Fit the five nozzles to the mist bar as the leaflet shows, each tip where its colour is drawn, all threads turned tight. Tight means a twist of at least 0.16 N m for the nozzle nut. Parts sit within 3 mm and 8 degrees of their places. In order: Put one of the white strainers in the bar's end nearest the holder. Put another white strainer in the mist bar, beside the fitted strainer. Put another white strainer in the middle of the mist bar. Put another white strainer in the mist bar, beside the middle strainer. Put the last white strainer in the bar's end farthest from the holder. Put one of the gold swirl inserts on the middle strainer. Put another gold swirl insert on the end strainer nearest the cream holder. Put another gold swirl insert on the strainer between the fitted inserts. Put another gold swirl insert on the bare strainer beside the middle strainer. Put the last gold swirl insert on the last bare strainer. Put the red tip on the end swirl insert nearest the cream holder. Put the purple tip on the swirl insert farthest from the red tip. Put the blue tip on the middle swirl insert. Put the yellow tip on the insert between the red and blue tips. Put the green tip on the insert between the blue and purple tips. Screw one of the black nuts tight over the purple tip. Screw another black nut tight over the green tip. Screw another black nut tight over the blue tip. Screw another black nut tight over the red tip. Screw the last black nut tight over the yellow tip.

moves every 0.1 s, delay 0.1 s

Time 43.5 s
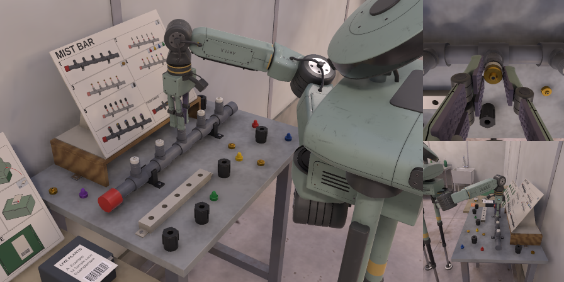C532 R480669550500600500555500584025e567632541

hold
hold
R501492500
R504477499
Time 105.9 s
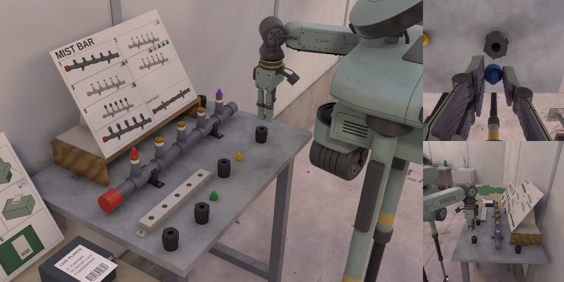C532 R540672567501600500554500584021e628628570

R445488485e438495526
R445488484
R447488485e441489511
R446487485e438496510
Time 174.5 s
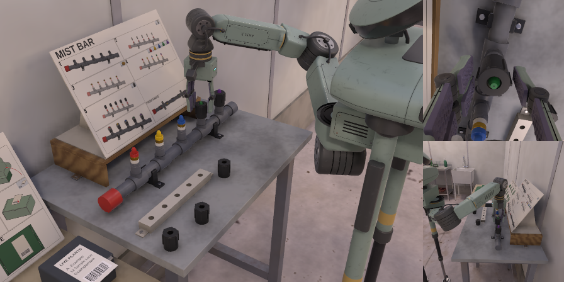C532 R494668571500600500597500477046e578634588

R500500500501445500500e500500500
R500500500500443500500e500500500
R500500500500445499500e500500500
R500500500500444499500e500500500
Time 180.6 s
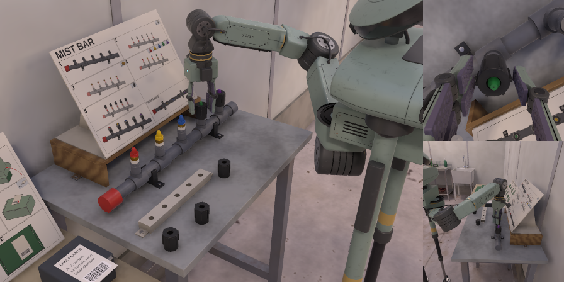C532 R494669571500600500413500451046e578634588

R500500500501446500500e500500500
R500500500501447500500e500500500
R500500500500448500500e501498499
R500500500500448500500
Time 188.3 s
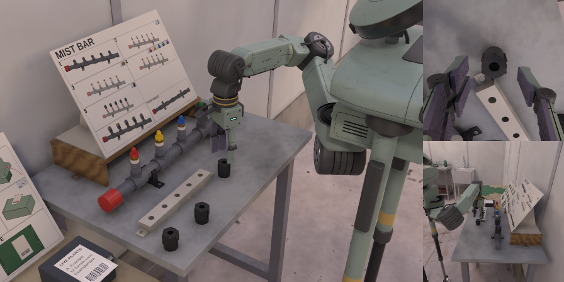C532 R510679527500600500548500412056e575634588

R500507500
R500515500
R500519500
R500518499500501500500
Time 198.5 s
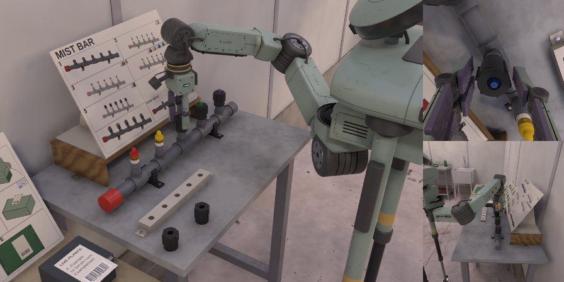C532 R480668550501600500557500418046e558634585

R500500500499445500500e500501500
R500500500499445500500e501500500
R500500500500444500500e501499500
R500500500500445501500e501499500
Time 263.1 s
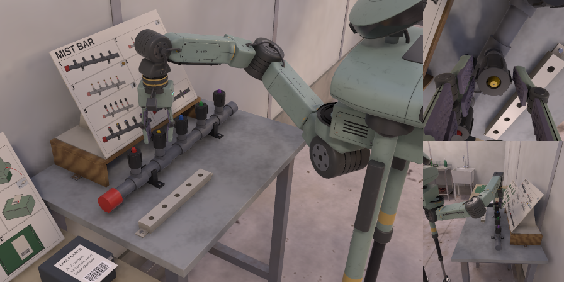C532 R467667528500600500600500505046e538634577

R500500500500444500500e502495499
R500500500500445500500e501499500
R500500500500445500500e499502500
R500500500500444500500e500500500
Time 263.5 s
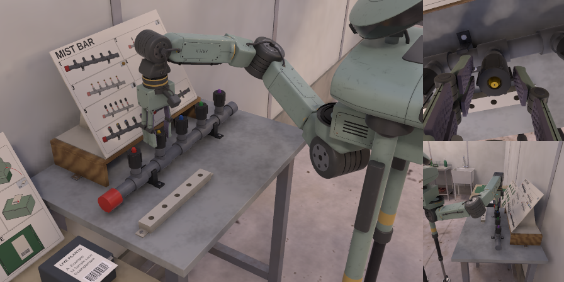C532 R467668528500600500565500576046e538634577

R500500500500448500500
R500500500500466500500
R500500500500486500500
hold
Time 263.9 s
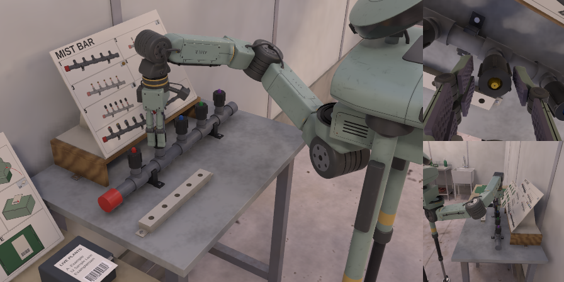C532 R467668528500600500511500599046e537635577

hold
R500500500500500500484
hold
hold
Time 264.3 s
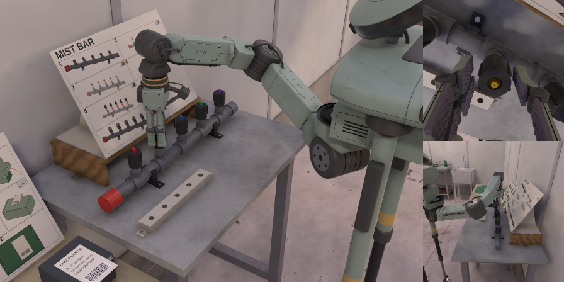C532 R467668528500600500511500599044e537636577

hold
hold
hold
R500500499500504500493
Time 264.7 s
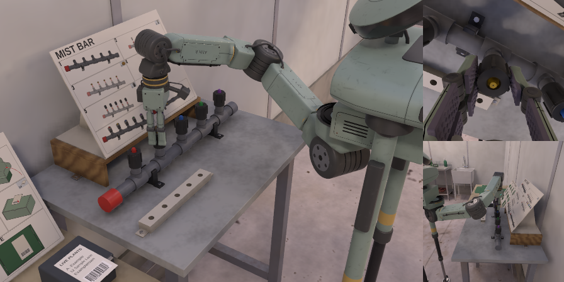C532 R467668529500600500511500599035e537636577

R500500499500523500504
R500501499500543500500
R500501500500554500500e510480496
R500501500500555500500
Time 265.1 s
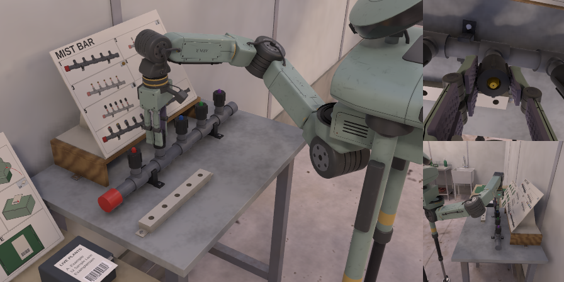C532 R467668529500600500549500587035e538633577

R500501500500556500500
R500501500500555500500e505488497
R500501500500556500500e502495499
R500501500500556500500e499503501
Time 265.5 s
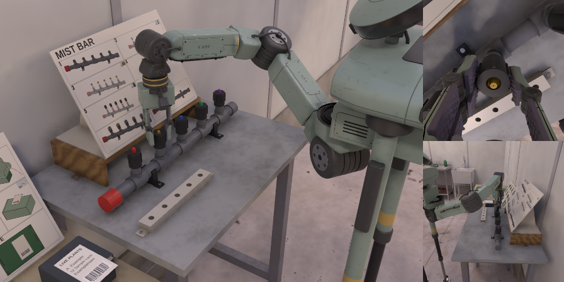C532 R467668529500600500597500525035e542625575

R500501500500556500500e500500500
R500501500500555500500e499502501
R500501500500556500500e501498500
R500501500500556500500e499502500
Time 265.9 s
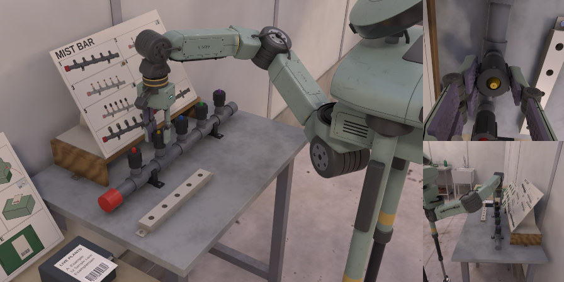C532 R467668529500600500585500448035e542626575

R500501500500555500500e501498499
R500501500500555500500e499503501
R500501500500555500500e501498500
R500501500500556500500e499502501
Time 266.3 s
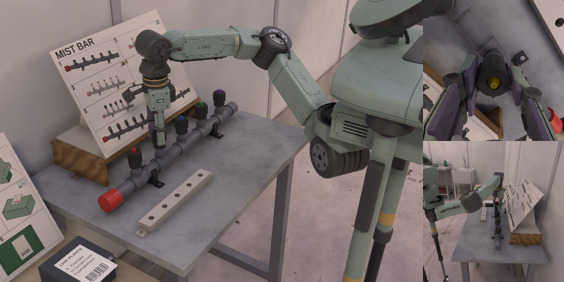C532 R467668529500600500522500403035e542625575

R500501500500556500500e501498499
R500501500500556500500e499502500
R500501500500557500500e501498499
R500501500500555500500e499502501
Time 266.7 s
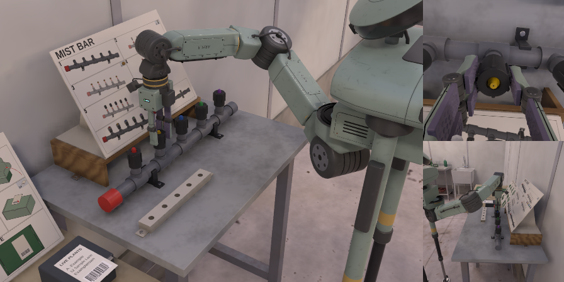C532 R467668529500600500446500416035e542625575

R500501500500556500500e501498500
R500501500500556500500e499502501
R500501500500556500500e500501500
R500501500500556500500e499504501
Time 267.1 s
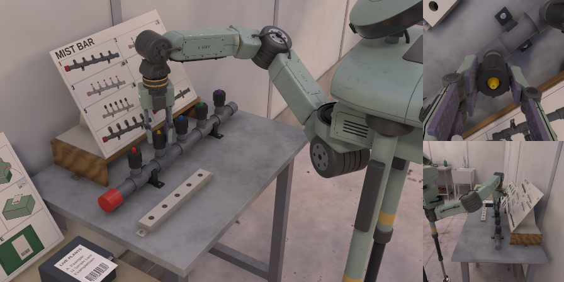C532 R467668529500600500402500481035e542625575

R500501500500557500500
R500501500500553500500e505488496
R500501500500534500500
hold
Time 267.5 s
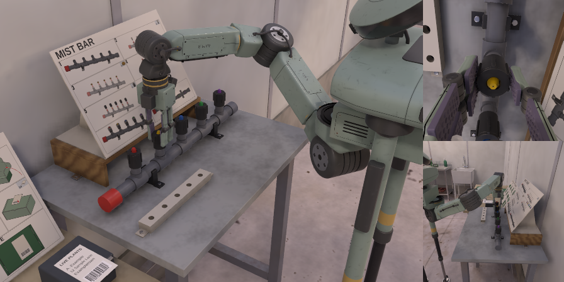C532 R467668529500600500417500556035e543622574

hold
hold
R500500500500500500511
hold
hold
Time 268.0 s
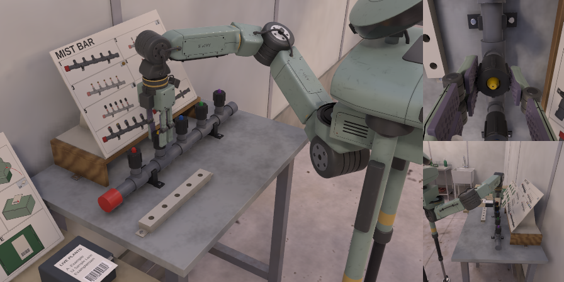C532 R467668529500600500418500558035e543622574

hold
hold
hold
R500500500500488500500
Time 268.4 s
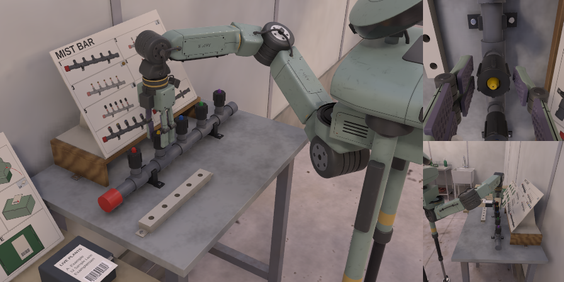C532 R467668529500600500418500558046e543622574

R500500500500466500500
R500501500500450500500
R500501500500444500500
R500500500500445500500e490522506
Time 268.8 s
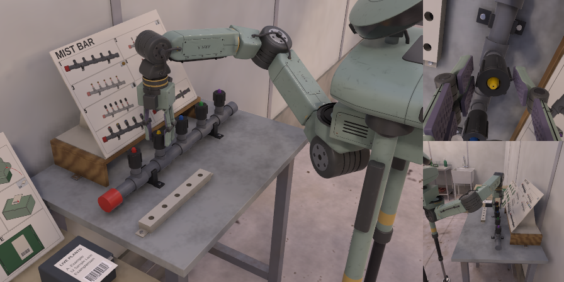C532 R467668529500600500402500520046e542626575

R500500500500444500500
R500500500500443500500
R500500500500444500500e498504500
R500500500500444500500
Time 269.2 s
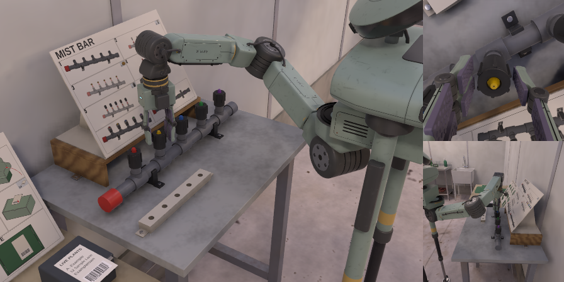C532 R467668529500600500417500444046e538634577

R500500500501444500500e501497499
R500501500500444500500e500499500
R500500500500444500500e502495499
R500500500500445500500e500500500
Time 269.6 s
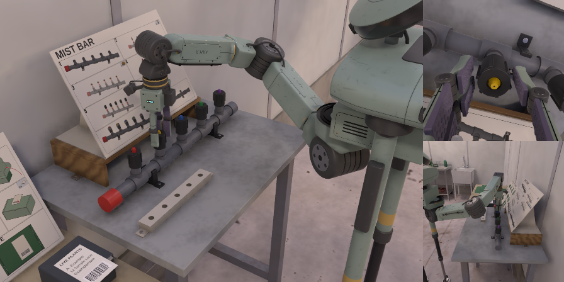C532 R467668529500600500484500401046e538634577

R500500500500444500500e499501500
R500500500500444500500e500500500
R500500500500444500500
R500500500500444500500e500500500
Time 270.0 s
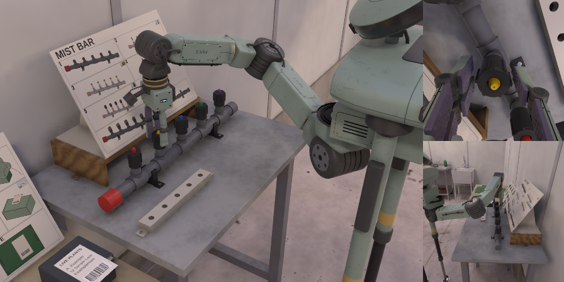C532 R467668529500600500560500420046e538634577

R500500500500445500500
R500499500500444500500e501496499
R500500500500444500500e500498499
R500500500501443500500e502493498
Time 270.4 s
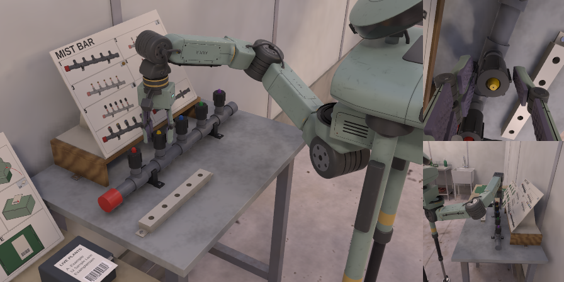C532 R467668529500600500599500487046e538635577

R500501500500444500500e500499500
R500500500500444500500e500500500
R500500500500444500500e500500500
R500500500500444500500
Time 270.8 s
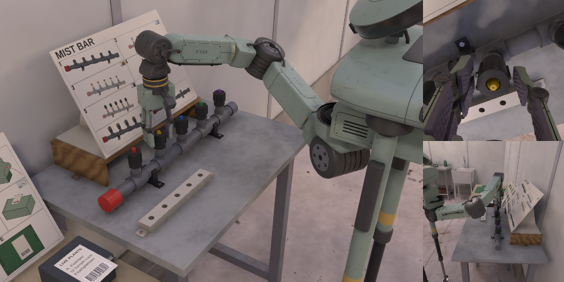C532 R467668529500600500578500563046e538634577

R500500500500444500500e500499500
R500501500500456500500
R500499500501478500500
R500500500
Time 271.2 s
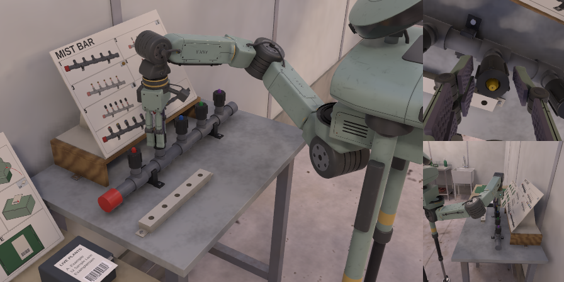C532 R467668529500600500514500599046e538634577

hold
hold
R500500500500500500484
hold
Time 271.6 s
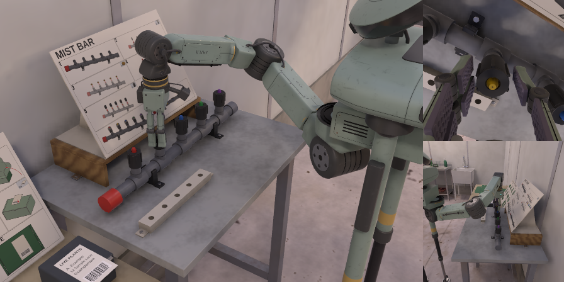C532 R467668529500600501509499600046e538635577

hold
hold
hold
hold
R500500500500512500493
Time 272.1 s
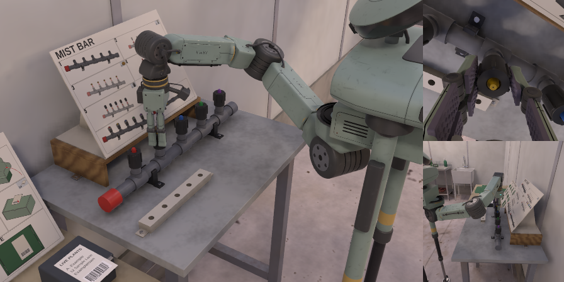C532 R467668529500600500509500600035e538635577

R500500500500534500504e508486498
R500500500499550500500
R500500500500556500500
R500500500500556500500
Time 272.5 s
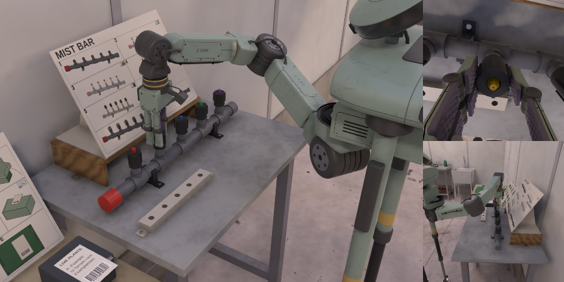C532 R467668529500600500548500588035e540630576

R500500500500557500500e505491498
R500500500500555500500
R500500500500556500500e500500500
R500500500500556500500e500501501
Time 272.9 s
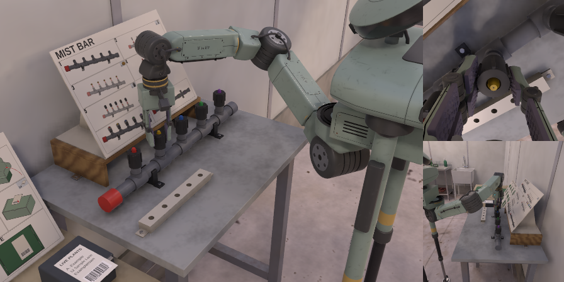C532 R467668529500600500596500527035e542625575

R500500500500557500500e498506502
R500500500500557500500e501499500
R500500500500557500500e499503501
R500500500500556500500
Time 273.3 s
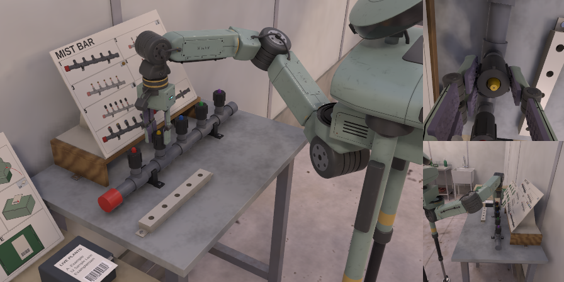C532 R467669529500600500586500449035e542626575

R500500500500557500500e499501500
R500500500500556500500e500500500
R500500500500555500500e499503501
R500500500500556500500e501497499
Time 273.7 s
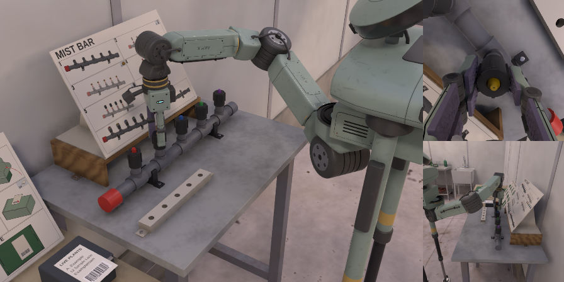C532 R467669529500600500523500403035e542626575

R500500500500556500500e499501500
R500500500500557500500e501498499
R500500500500556500500e499501500
R500500500500557500500e501497499
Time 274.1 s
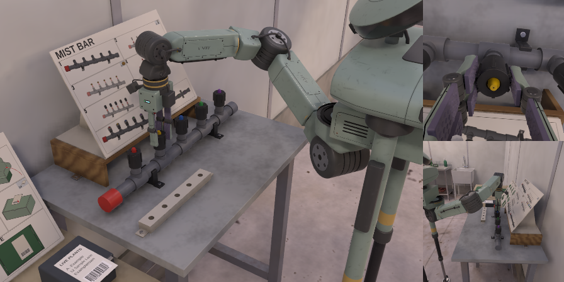C532 R467669529500600500446500416035e542626575

R500500500500557500500e499501500
R500500500500556500500e498503500
R500500500500556500500e498503501
R500500500500556500500
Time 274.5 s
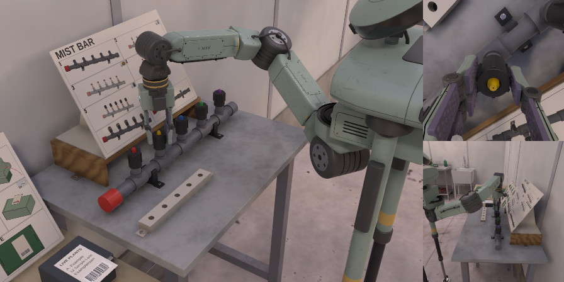C532 R467669529500600500402500481035e542626575

R500500500500557500500
R500500500500544500500e506486494
R500500500500523500500
hold
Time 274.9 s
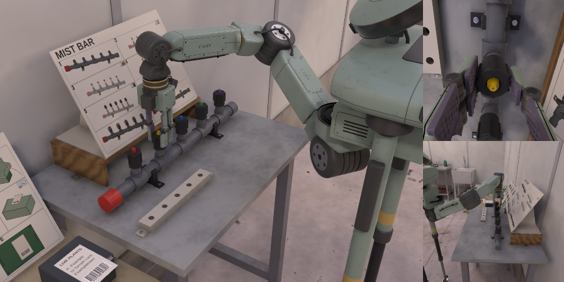C532 R467669529500600500416500554035e544621573

hold
R500500500500500500511
hold
hold
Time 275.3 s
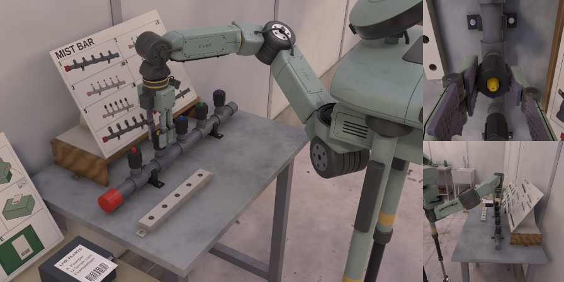C532 R467669529500600500419500558037e544621573

hold
R500500500500496500500
R500500500500478500500
R500500500500459500500
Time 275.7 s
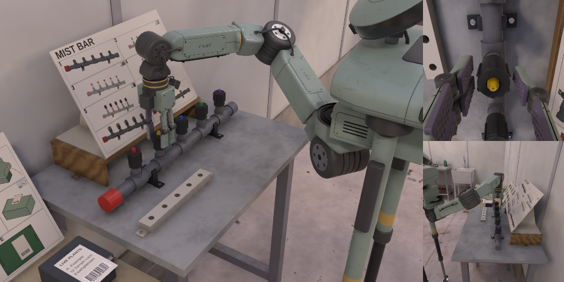C532 R467669529500600500418500557046e544621573

R500500500500449500500
R500500500500448500500
R500500500500447500500
R500500500500447500500e490521505
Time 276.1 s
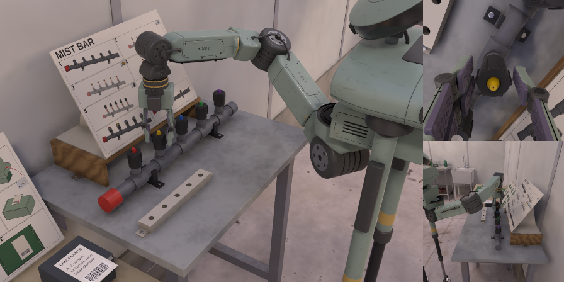C532 R467669529500600500400500496046e541628576

R500500500500447500500
R500501500500447500500e495509501
R500501500500447500500e499501500
R500500500500448500500e499501500
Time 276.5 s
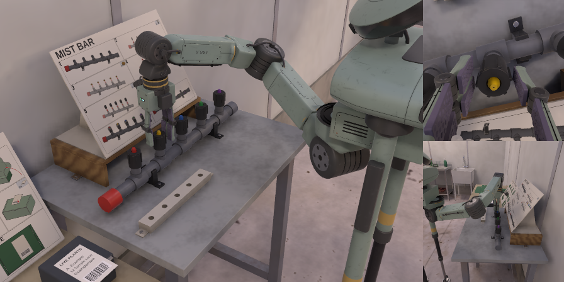C532 R467669529500600500432500427046e538634577

R500500500500447500500e500498499
R500500500500447500500
R500500500500448500500e502497500
R500500500500447500500
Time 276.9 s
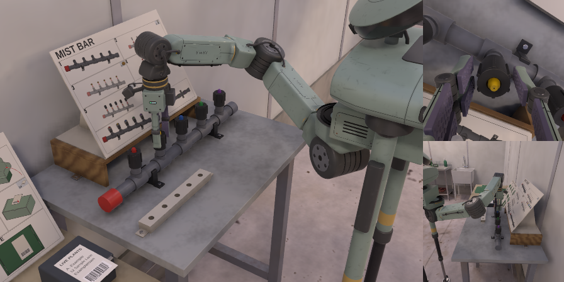C532 R467669529500600500500500400046e538635577

R500500500500447500500e500502501
R500500500500447500500e501500500
R500500500500447500500
R500500500500447500500e501498500
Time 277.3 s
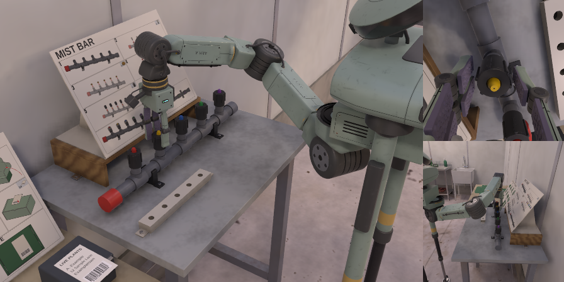C532 R467669529500600500569500428046e538635577

R500500500500448500500e500499500
R500499500500447500500e502496500
R500500499500447500500e501499500
R500500500500451500500
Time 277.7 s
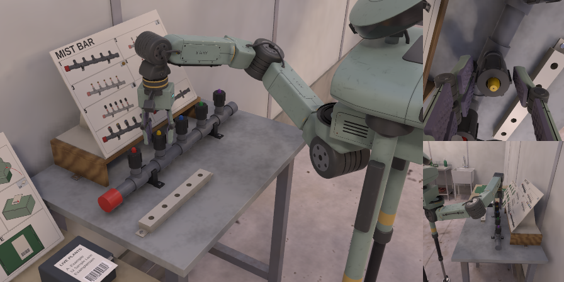C532 R467669529500600500600500496046e538635577

R500501500500468500500
R500501500500488500500
R500500500500498500500
hold
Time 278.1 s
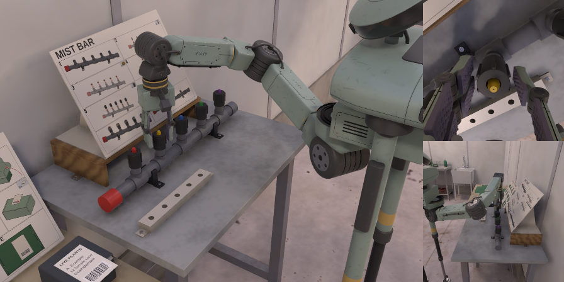C532 R467669529500600500591500542046e537636577

R500500500500500500484
R500500500
hold
hold
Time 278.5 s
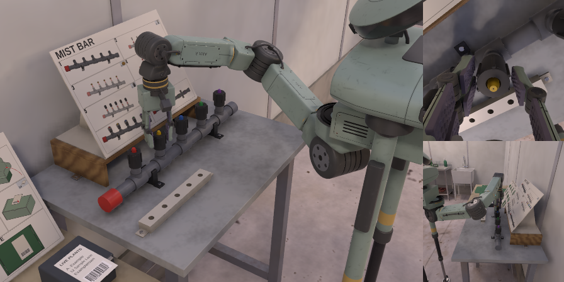C532 R467669529500600500591500542039e537636577

hold
hold
R500500500500504500493
R500500500500521500504
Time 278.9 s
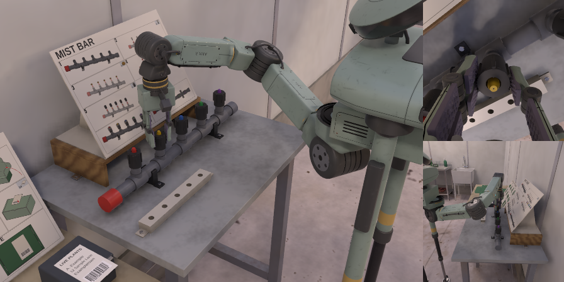C532 R467669529500600500591500541035e537636577

R500500500500540500500
R500500500500551500500
R500500500500552500500
R500500500500554500500
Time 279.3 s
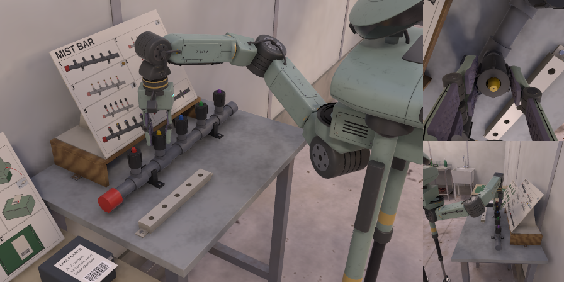C532 R467669529500600500599500487035e539632577

R500500500500554500500
R500500500500553500500e504493498
R500500500500553500500
R500500500500553500500e500501501
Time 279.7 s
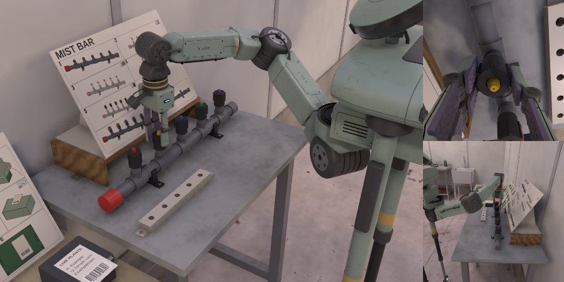C532 R467669529500600500562500421035e542626575

R500500500500553500500e500500500
R500500500500553500500e498504501
R500500500500552500500e501499500
R500500500500553500500e499503501
